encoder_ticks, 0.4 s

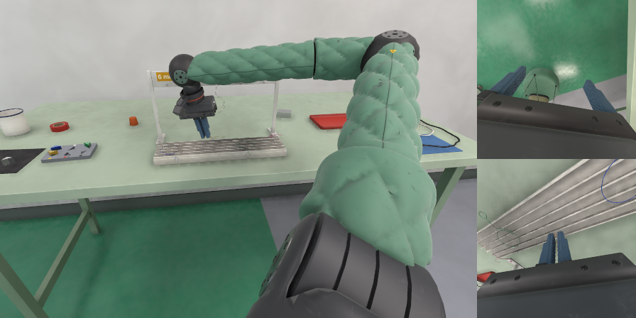R joints 16 106 -17 115 94 -93 89, 535 -684 62, -10 -21 -97, 93 33 -17, 6. L joints 104 23 -85 103 105 -97 82, 677 -73 162, 0 0 -100, 0 -100 0, 110. Torso joints 464. Camera 101 -85 406, 39 -76 -52, -89 -46 0
2229,3256,1860,3351,3121,993,3064,6,3236,2306,1082,3224,3245,945,2983,110,464

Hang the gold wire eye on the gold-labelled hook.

2205,3263,1945,3385,3130,937,2883,5,3236,2305,1082,3223,3245,945,2983,110,464
